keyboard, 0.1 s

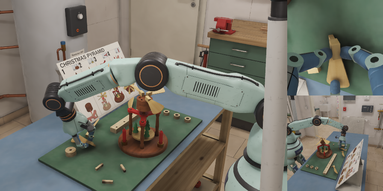R -210 698 1016, 31 90 30, -86 40 -32, 43, tips 0 -13 146, 13 8 148, -52 30 147. Base. Camera 738, 1 44 90, 100 -2 0

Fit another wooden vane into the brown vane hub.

> r1 x15
